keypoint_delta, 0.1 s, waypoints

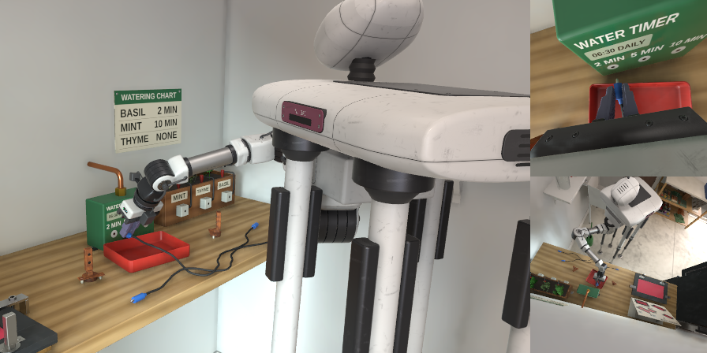R -359 489 1313, -47 82 33, 58 0 81, 14. Base. Camera 554, 1 23 97, 100 -5 0

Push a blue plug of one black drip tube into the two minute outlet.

R500500500508500510493499488 B499500500
